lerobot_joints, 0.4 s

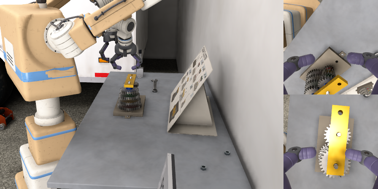R joints 126 25 -110 129 -50 3 -131, 344 -84 182, 21 34 -92, 84 -54 0, 43, tips 0 -30 130, 0 30 131. L joints 128 6 -115 102 -62 31 16, 362 95 180, 0 -1 -100, 99 17 -1, 48, tips 0 33 130, 0 -32 130. Torso joints 485. Base. Camera -274 -1220 562, 49 79 -36, 85 -52 1
{"right_j1.pos": 125.6, "right_j2.pos": 24.6, "right_j3.pos": -109.8, "right_j4.pos": 129.1, "right_j5.pos": -50.5, "right_j6.pos": 3.3, "right_j7.pos": -130.7, "right_grip.pos": 34, "right_thumb_x.pos": 0.0, "right_thumb_y.pos": -30.2, "right_thumb_z.pos": 130.1, "right_index_x.pos": 0.0, "right_index_y.pos": 29.9, "right_index_z.pos": 130.6, "left_j1.pos": 127.6, "left_j2.pos": 5.8, "left_j3.pos": -114.7, "left_j4.pos": 101.7, "left_j5.pos": -61.8, "left_j6.pos": 31.1, "left_j7.pos": 15.7, "left_grip.pos": 38, "left_thumb_x.pos": 0.0, "left_thumb_y.pos": 32.8, "left_thumb_z.pos": 130.0, "left_index_x.pos": 0.0, "left_index_y.pos": -32.0, "left_index_z.pos": 130.5, "t1.pos": 484.6, "forward.pos": 0.0, "left.pos": 0.0, "turn_left.pos": 0.0}

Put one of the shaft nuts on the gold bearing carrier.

{"right_j1.pos": 126.1, "right_j2.pos": 24.7, "right_j3.pos": -110.0, "right_j4.pos": 130.4, "right_j5.pos": -51.5, "right_j6.pos": 2.2, "right_j7.pos": -127.1, "right_grip.pos": 26, "right_thumb_x.pos": 0.0, "right_thumb_y.pos": -24.2, "right_thumb_z.pos": 130.1, "right_index_x.pos": 0.0, "right_index_y.pos": 24.8, "right_index_z.pos": 130.6, "left_j1.pos": 127.6, "left_j2.pos": 5.7, "left_j3.pos": -114.7, "left_j4.pos": 101.6, "left_j5.pos": -61.8, "left_j6.pos": 31.2, "left_j7.pos": 15.6, "left_grip.pos": 38, "left_thumb_x.pos": 0.0, "left_thumb_y.pos": 32.8, "left_thumb_z.pos": 130.0, "left_index_x.pos": 0.0, "left_index_y.pos": -31.9, "left_index_z.pos": 130.5, "t1.pos": 484.6, "forward.pos": 0.0, "left.pos": 0.0, "turn_left.pos": 0.0}
